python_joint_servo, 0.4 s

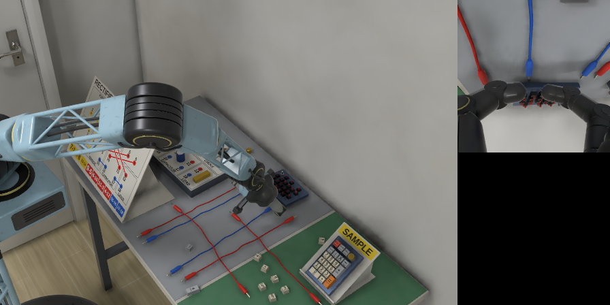R joints 62 61 38 106 -60 6 -77, 727 -308 44, 50 14 -86, -3 99 15, 19, tips 0 -22 158, 30 125 157, 0 20 160, -30 123 159. Torso joints 579. Base. Camera -204 -1207 1358, 49 58 -65, 76 -64 1
arm.servo_j([1.089, 1.058, 0.668, 1.849, -1.041, 0.113, -1.337])
arm.gripper.move(0.019)
arm.move_thumb(0.000, -0.022, 0.158)
arm.move_index(0.030, 0.125, 0.157)
arm.move_middle(0.000, 0.020, 0.160)
arm.move_ring(-0.030, 0.123, 0.159)
torso.move(0.579)
base.move(0.000, 0.000, 0.000)

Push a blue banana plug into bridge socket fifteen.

arm.servo_j([1.029, 1.056, 0.588, 1.843, -1.045, 0.049, -1.308])
arm.gripper.move(0.020)
arm.move_thumb(0.000, -0.022, 0.157)
arm.move_index(0.030, 0.124, 0.157)
arm.move_ring(-0.030, 0.125, 0.156)
